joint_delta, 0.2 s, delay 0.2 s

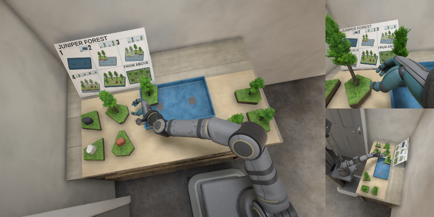R joints -11 51 42 91 45 -31 0, 540 425 120, 21 77 -60, 97 -26 1, 28, tips 13 19 105, 18 60 105, 3 60 105. Torso joints 499. Base. Camera 181 282 961, 37 1 -93, -15 -99 -7

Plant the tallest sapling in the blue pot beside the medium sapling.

R386588451307639529364501t500499500i500500500m500500500 B500500500
